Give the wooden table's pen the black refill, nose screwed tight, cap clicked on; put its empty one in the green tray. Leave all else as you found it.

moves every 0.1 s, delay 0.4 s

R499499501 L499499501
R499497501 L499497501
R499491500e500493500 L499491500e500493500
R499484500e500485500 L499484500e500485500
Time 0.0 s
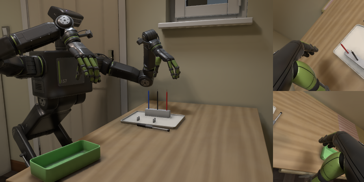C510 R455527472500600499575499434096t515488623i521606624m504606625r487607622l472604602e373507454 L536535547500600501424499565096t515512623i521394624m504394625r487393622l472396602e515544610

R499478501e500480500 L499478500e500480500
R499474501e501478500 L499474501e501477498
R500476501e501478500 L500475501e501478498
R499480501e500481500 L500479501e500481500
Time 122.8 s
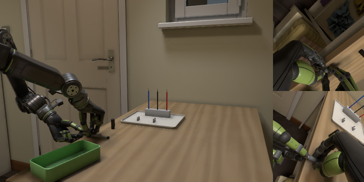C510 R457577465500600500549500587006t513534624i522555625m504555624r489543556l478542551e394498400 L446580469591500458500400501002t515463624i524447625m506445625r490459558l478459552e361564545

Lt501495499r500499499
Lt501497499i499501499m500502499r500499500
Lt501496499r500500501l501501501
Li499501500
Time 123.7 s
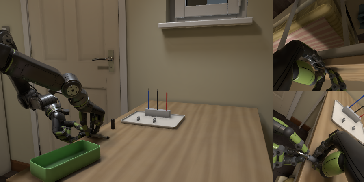C510 R457577465500600500549500587006t513534624i522555625m504555624r489543556l478542551e394498400 L446580470591500458519410540002t515463624i524446625m506445625r490458559l479459553e360562554

L499500497465501516500e507487524
L500500499464501516500t501493498m500501500
L500499498470501513500i500502499
L499499496473501512500t501492498r500499499
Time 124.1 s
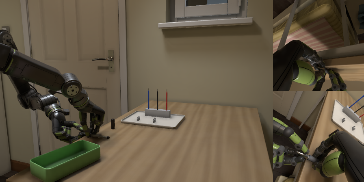C510 R457577465500600500549500587005t513534624i522554625m504555624r489543556l478542551e394498400 L446580469591500458520412543003t515463624i524447625m506445624r490458559l479460553e360562554

L500499496475501512500t500493498l500499499
L501500499477501510500e546464516
L501500500478501510500
L500499498477501510500t501493498m500502499r500500499
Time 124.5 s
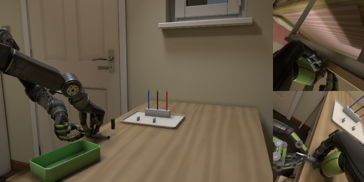C510 R457577465500600500549500587006t513534624i521554625m504555624r489543556l478542551e394498400 L446580469590500457537451579002t515464624i524447625m506446625r490458559l479460553e366555564

L500499498471501513500
L499499497463501517500
L499499497459501519500
L499499496460500518500
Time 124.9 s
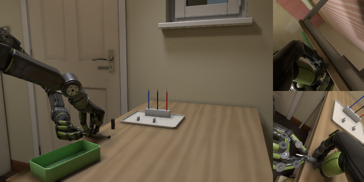C510 R457577465500600500549500587006t512534624i521554625m504556624r489543556l478542551e394497400 L446581470591500458542493590002t514462624i524447625m506445625r490458558l478459552e384541570

L499499497473500512500
L499499497
hold
hold
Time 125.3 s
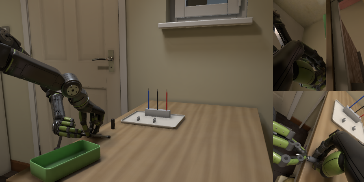C510 R457577465500600500549500587006t512534624i521554625m504555624r489543556l478542551e394497400 L446581470590500457538547580001t514462624i524447625m506445625r490458557l478459552e386544565

L500499497482500508500
L500499497464500517500
L499499497458500520500
L499499497458500520500e488521466
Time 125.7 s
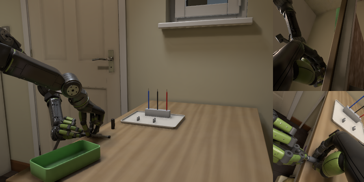C510 R457577465500600500549500587006t512534624i521554625m504555624r489543556l478542551e394497400 L446581469590500457534562571002t514463624i524447625m506445625r490458557l478459552e385548560

L500499497458499519500
L500499497458499520500
L500499498457499520500e484514472
L500499498457499520500
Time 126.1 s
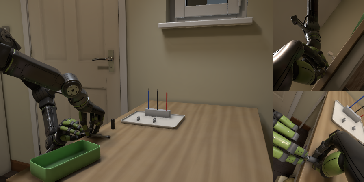C510 R457577465500600500549500587006t512534624i521554625m504556624r489543556l478542551e394497400 L446581469590500457515594531002t514463624i524447625m506445625r490458557l478459552e382555551

L500499498457500520500
L500499498460500519500e485507485
L500500499476499512500
L500500499491499505500
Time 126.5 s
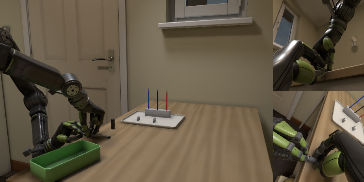C510 R457577465500600500549500587006t512534624i521554625m504555624r489543556l478542551e394498400 L446581469590499457486594468002t514462624i524447625m506445625r490458557l478459552e376562538

hold
Lt501494498i499502499m500504498
hold
L499499500
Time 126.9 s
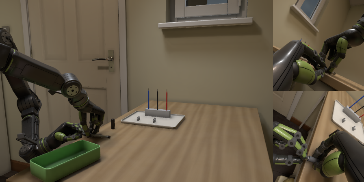C510 R457577465500600500549500587006t512534624i521554625m504555624r489543556l478542551e394498400 L446581469591499458468565431001t515462624i524447625m506444625r490458557l478459552e370565532

L497499501
hold
hold
hold
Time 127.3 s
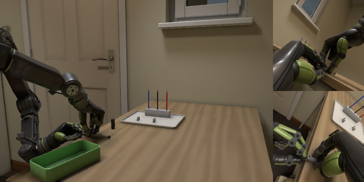C510 R457577465500600500549500587006t512534624i521554625m504555624r489543556l478542551e394498400 L446581469591500458468564430001t515462624i524447625m506444625r490458557l478459552e370565531

L498500499500496500500
L496500499500492500500
L493500500500492500500
L490500502500494500500
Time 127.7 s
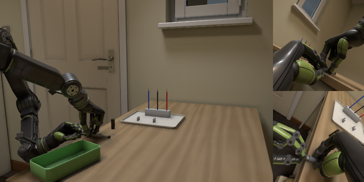C510 R457577465500600500549500587006t512534624i521554625m504555624r489543556l478542551e394498400 L445581469591500458468564430002t515462624i524447625m506444625r490458557l478459552e369565532

L488499504t500497499i500502500m500503499
L487500504r500500501l500501501
L488500504
L491500503r500501502
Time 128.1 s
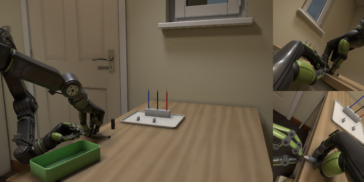C510 R457577465500600500549500587006t512534624i521554625m504555624r489543556l478542551e394498400 L443581469594500467475564428001t515462624i524447625m506445625r490458557l478459552e367566528

L495500502
hold
hold
hold
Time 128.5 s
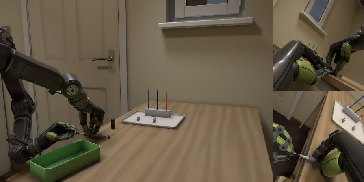C510 R457577465500600500549500587006t512534624i521554625m504555624r489543556l478542551e394498400 L437581471595500469476564427002t515462624i524447625m506445625r490458558l478460553e363567530

hold
hold
L501499501
hold
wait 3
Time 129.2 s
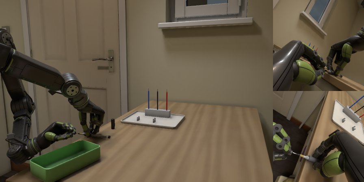C510 R457577465500600500549500587006t512534624i521554625m504555624r489543556l478542551e394498400 L436581472595500468476564427002t515462624i524447625m506445625r490459559l478460553e363567531

Le486503496
Le475505492
Le473504490
Le475503488
L501500501e476502487
Le477501486
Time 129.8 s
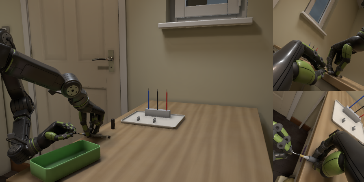C510 R457577465500600500549500587006t512534624i521554625m504555624r489543556l478542551e394498400 L437580472595500468476564427002t515462624i524447625m506445625r490459559l478460553e357568529

L500500500501499500500e477500484
L499501501e479500485
L495501503e484499494
L492499505504500499500
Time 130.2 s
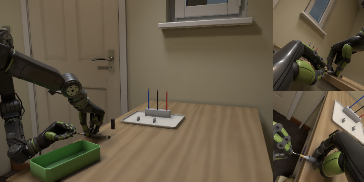C510 R457577465500600500549500587006t512534624i521554625m504555624r489543556l478542551e394498400 L437580472595500468476564427002t515462624i524447625m506445625r490459559l478460553e347569524

L494495508514500496500
L498493510524500492500t499496499i499502499m500502500
L501491512530500490500
L502491513533500489500
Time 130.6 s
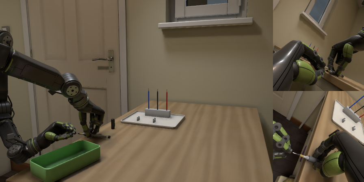C510 R457577465500600500549500587005t512534624i521554625m504556624r489543556l478542551e394498400 L436581472595500469476565428002t515462624i524447625m506445625r490459559l478460553e340569520

L502491514534500489500
L503490515533500490500
L505487518531503496500
L508485522527505504500e497482553
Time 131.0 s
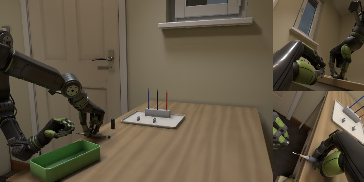C510 R457577465500600500549500587006t512534624i521554625m504555624r489543556l478542551e394498400 L434578476595500469484587452002t514462624i524447625m506444626r490459559l478460553e340569529

L511482525521506512500m500504498l501500501e494477553
L514481526517507518500t501495499
L516481524515507521500t501494498i499502499r500499499l501500500
L517482522514507521500m500504498r500499498l500499499
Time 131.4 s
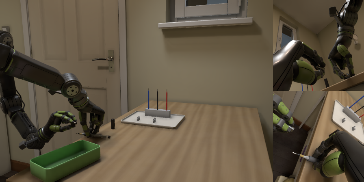C510 R457577465500600500549500587006t512534624i521554625m504555624r489543556l478542551e394498400 L435573483595504468496600501002t514462624i524447625m506444626r490459559l478460553e342565547

L518485516513506521500i499503499
L519488511512506520500l500499499
L523490507512507520500e519516477
L528493504513507521500e544509488
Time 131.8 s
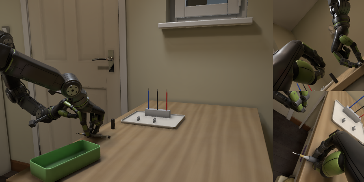C510 R457577465500600500549500587006t512534624i521554625m504555624r489543556l478542551e394498400 L441566494586536464475592530002t514462624i524447625m506445625r490458560l479460554e339556567

L532495501514507522500e562501496
L534496497514507523500
L535496495515507522500
L535496494515507522500
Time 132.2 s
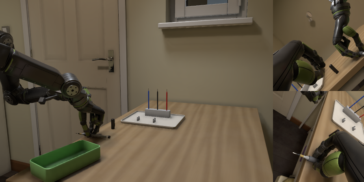C510 R457577465500600500549500587005t512534624i521554625m504555624r489543556l478542551e394498400 L450561499564569467452570553001t514462624i523447625m506445625r490458558l478459552e347559561

L535496494514507522500
L535497494514507521500
L529504495512506517500
L521512496509505513500
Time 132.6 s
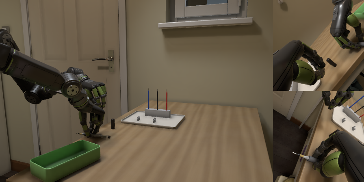C510 R457577465500600500549500587006t512534624i521554625m504555624r489543556l478542551e394498400 L463560499538590478441542569001t514462624i523447625m506445625r490458558l478459552e371555561

L511520497505503507500
L504523498502501502500
L500521499t500495499i500502500
L500516499t500496499i500501500
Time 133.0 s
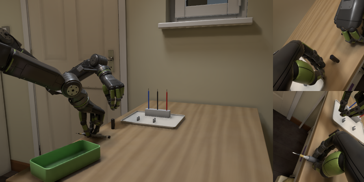C510 R457577465500600500549500587006t512534624i521554625m504555624r489543556l478542551e394497400 L476561498507600495440508579001t514462624i523447625m506445625r490458558l478459552e399542553

L500509499r500500501l500501501
L499503500
Lm500503499
L500499500
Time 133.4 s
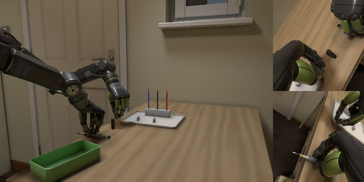C510 R457577465500600500549500587006t512534624i521554625m504555624r489543556l478542551e394497400 L479571498500600500442500581002t514462624i524447625m506445625r490458558l478459552e402541548

hold
hold
hold
L499498499
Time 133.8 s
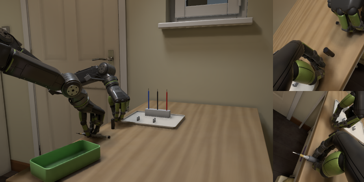C510 R457577465500600500549500587006t512534624i521554625m504555624r489543556l478542551e394497400 L479573498500600500442500581002t514463624i524447626m506445625r490458559l478459553e401542548

hold
hold
L500502499
L500504499
L500505499
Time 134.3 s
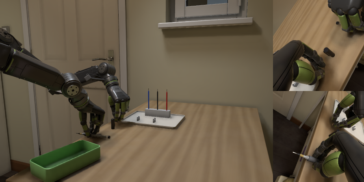C510 R457577465500600500549500587006t512534624i521554625m504555624r489543556l478542551e394497400 L479573498500600500441500581002t514463624i524447626m506445626r490458559l478459553e401542548

L500506500
L500506500
L500505500
hold
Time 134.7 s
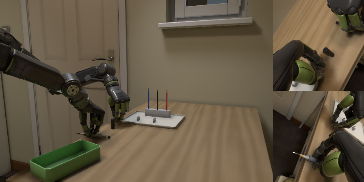C510 R457577465500600500549500587006t512534624i521554625m504555624r489543556l478542551e394497400 L479574498500600500441500581002t514463624i524447626m506445626r490458559l478459553e401542548

L500500500
hold
hold
L500501500
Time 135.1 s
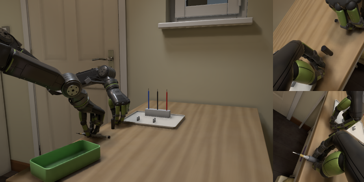C510 R457577465500600500549500587006t512534624i521554625m504555624r489543556l478542551e394497400 L479577498500600500441500581002t514463624i524447626m506445626r490458559l478459553e400543548

L500502499
hold
hold
Lt500494498i499502499m500504498l501500500
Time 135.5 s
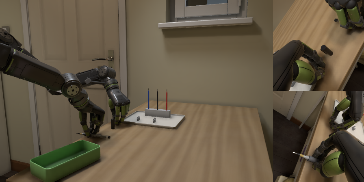C510 R457577465500600500549500587006t512534624i521554625m504555624r489543556l478542551e394497400 L479577498500600500441500581002t514463624i524447626m506445626r490458559l478459553e400543548

hold
Lt500495499m500503499
Lt500498500i500501500m500501500l499500500
Lt500501500i500499500m500499500
Lt500503500i500496500m500496500
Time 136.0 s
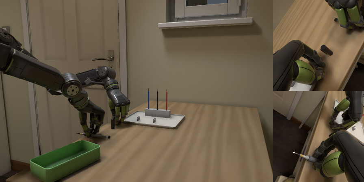C510 R457577465500600500549500587006t512534624i521554625m504555624r489543556l478542551e394497400 L479577498500600500441500581002t514463624i524447625m506445625r490458559l479459553e400543548

Lt500505500i500494500m500495500
Lt500509500i501487500m500490500r500500502l501501502
L500499500t501505500i500491500m500493500r500500503l501501503
Li500495500m500496500r500499503l501501503
Lr500500502l501501503
Lr500500502
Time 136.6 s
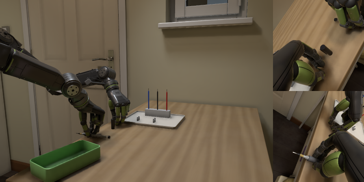C510 R457577465500600500549500587006t512534624i521554625m504555624r489543556l478542551e394497400 L479578498500600500441500581014t514469625i524440625m506439625r490458559l478460554e400543547

hold
Lr500500502l500500502
Lr500501501
Lr500501501
L500494499r500501501
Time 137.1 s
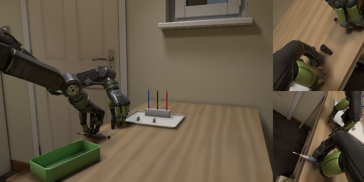C510 R457577465500600500549500587006t512534624i521554625m504555624r489543556l478542551e394497400 L479578498500600500441500581021t515471624i524435625m506435625r490458563l479461558e400543548

L500487500
L500478500r500501501
L499473500
L499476499
L500484499
L500492499
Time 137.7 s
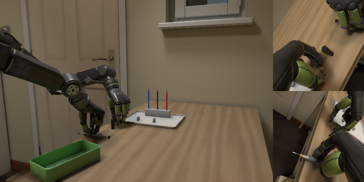C510 R457577465500600500549500587006t512534624i521554625m504555624r489543556l478542551e394497400 L479575498500600500441500581021t515471624i524435625m506435625r490459565l479461560e401542548

hold
hold
hold
hold
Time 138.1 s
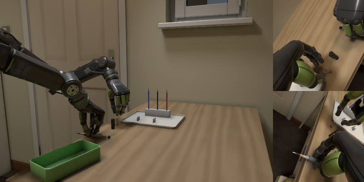C510 R457577465500600500549500587006t512534624i521554625m504555624r489543556l478542551e394497400 L479566498500600500441500581021t515471624i524435625m506435625r490460566l479461560e403539549

Lt500501500i500498501m500501500
Lt500509502i499488503m499508494
Lt500524502i498474502m499519477
Lt500535500i494467499m499520461
Lt500532497i495472496m502511459
Li494484496m501503476
Lm500501491
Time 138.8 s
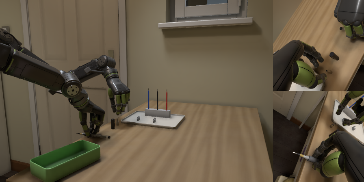C510 R457577465500600500549500587006t512534624i521554625m504555624r489543556l478542551e394497400 L479565498500600500441500581032t515480626i523423628m505445617r490460566l479461560e403539549

Lm500500496
hold
L499499500t500494501i499503501
L494499500498499497500t500483501i499512501
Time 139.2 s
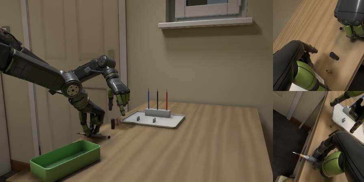C510 R457577465500600500549500587006t512534624i521554625m504555624r489543556l478542551e394497400 L479565498500600500441500581069t515511623i517396624m506457578r490460566l479461560e403539549

L488498500495497493500t500484501
L477498500491495488500t500487500i500512500e463525518
L467498499487493483500t500487500i500511500
L461498499485492480500t500486500i500512500
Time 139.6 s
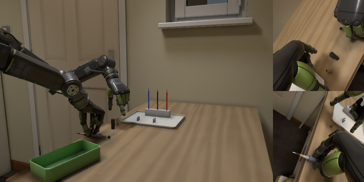C510 R457577465500600500549500587006t512534624i521554625m504555624r489543556l478542551e394497400 L479565498501600500441501581067t515509624i515397625m506457575r490460566l479461560e403539549

L460497499485492480500t500486500i500511500
L460498499485492480500t500490500i500512500
L461499498485492479500t500492500i500512500
L462501496485492479500t500492500i500513500
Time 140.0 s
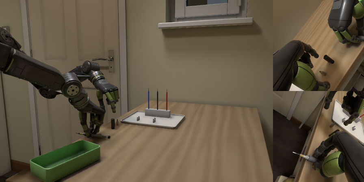C510 R457577465500600500549500587006t512534624i521554625m504555624r489543556l478542551e394497400 L466564497526595483438530572035t515487624i515417626m506457575r490460566l479461560e380552559

L465503494485492479500t500491500i500506500
L470507489485492479500t500497500i500506500
L475511484485492479500t500496500i500504500
L481518479485492479500t501498499i501506499m500500499
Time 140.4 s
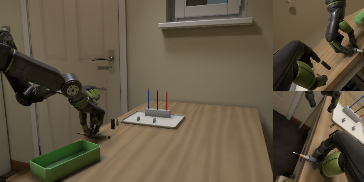C510 R457577465500600500549500587006t512534624i521554625m504555624r489543556l478542551e394498400 L452563495552579468444560557019t515476624i515429626m506457575r490460566l479461560e355559561

L485524474485492479500t500499500i500502500
L489527470485493479500t500499500
L490527467485493479500
L493525468486494481500m500500501
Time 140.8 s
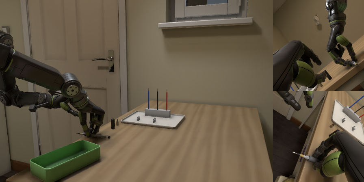C510 R457577465500600500549500587005t512534624i521554625m504555624r489543556l478542551e394498400 L439566489580546461465588531007t515470624i515438626m506457574r490460566l479461560e333559560

L497521471488495485500
L504512480493497491500
L509504489
L508500496
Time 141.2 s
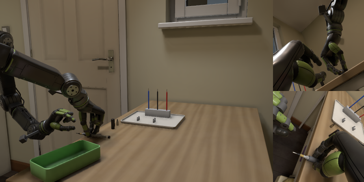C510 R457577465500600500549500587006t512534624i521554625m504555624r489543556l478542551e394498400 L435575478592514463489599510007t515469624i515438626m506457574r490460566l479461560e339564550

L504500500500500500500
hold
hold
hold
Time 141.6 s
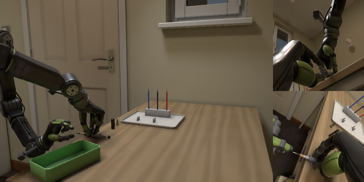C510 R457577465500600500549500587006t512534624i521554625m504555624r489543556l478542551e394498400 L437579471594500466500600501006t515469624i515438626m506457575r490460566l479461560e346568535

hold
hold
L501501500
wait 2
L503501499
L506501498
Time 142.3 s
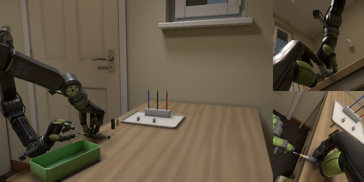C510 R457577465500600500549500587006t512534624i521554625m504555624r489543556l478542551e394498400 L437579471594500466501600500006t515469624i515438626m506457575r490460566l479461560e347569534

L509501497
L510501497
L510501497
L510500496
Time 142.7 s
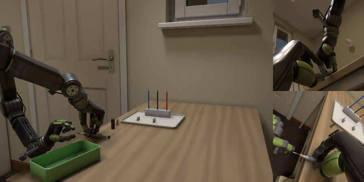C510 R457577465500600500549500587006t512534624i521554625m504555624r489543556l478542551e394498400 L438580471594500466501600501006t515469624i515438626m506457575r490460566l479461560e348569533

L509500496
L508500497
hold
hold
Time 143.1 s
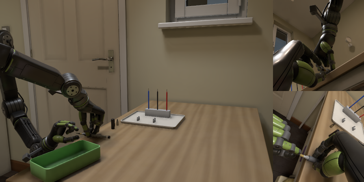C510 R457577465500600500549500587006t512534624i521554625m504555624r489543556l478542551e394498400 L442580470594500466501600500006t515469624i515438626m506457575r490460566l479461560e351569532

hold
hold
L501500500t500495500i501507500
hold
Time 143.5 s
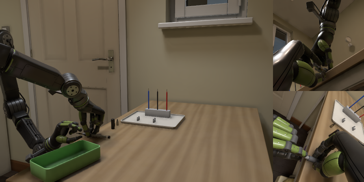C510 R457577465500600500549500587006t512534624i521554625m504555624r489543556l478542551e394498400 L445580469594500466501600500006t515469624i515438626m506457575r490460566l479461560e354569530

Lt500495500i501507500
Lt500495500i501507499
Lt500496500
Li500502499
Lt500496498i501506498m500500499
